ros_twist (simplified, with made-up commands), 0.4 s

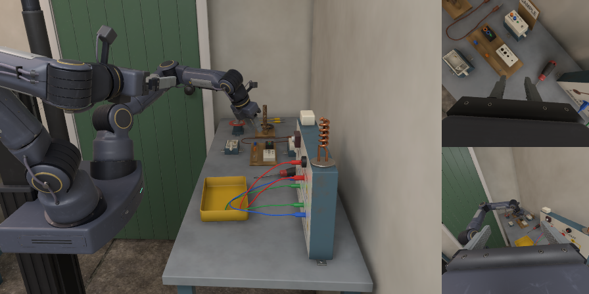R 329 -203 486, 32 94 -13, 94 -33 -12, 110. L 555 378 173, 37 29 -88, 68 -73 4, 40. Base. Camera 573 -1003 625, -11 93 -36, 99 9 -5

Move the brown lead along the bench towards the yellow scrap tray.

right_twist: {linear: {x: 0.000, y: 0.001, z: 0.000}, angular: {x: 0.00, y: 0.00, z: 0.00}}
right_gripper: {position: 0.110}
left_twist: {linear: {x: -0.055, y: 0.238, z: -0.030}, angular: {x: -0.08, y: 0.10, z: 0.67}}
left_gripper: {position: 0.043}
cmd_vel: {linear: {x: 0.000, y: 0.000}, angular: {z: 0.000}}
